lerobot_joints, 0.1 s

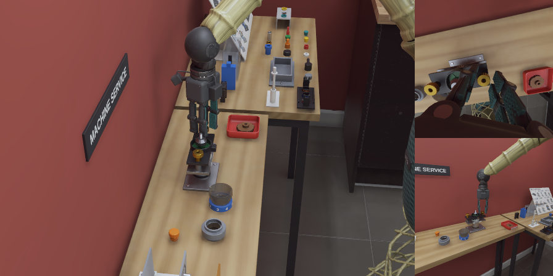R joints 144 15 30 104 -35 -55 70, 717 -87 133, 0 0 -100, -50 -87 0, 34. Torso joints 497. Camera 585 1256 1002, 8 -83 -56, -100 -9 -1
{"j1.pos": 144.2, "j2.pos": 14.6, "j3.pos": 29.9, "j4.pos": 103.6, "j5.pos": -35.2, "j6.pos": -54.9, "j7.pos": 70.5, "grip.pos": 30, "t1.pos": 496.9}

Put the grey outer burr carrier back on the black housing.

{"j1.pos": 144.9, "j2.pos": 14.6, "j3.pos": 30.1, "j4.pos": 103.4, "j5.pos": -34.8, "j6.pos": -55.7, "j7.pos": 70.2, "grip.pos": 30, "t1.pos": 497.0}
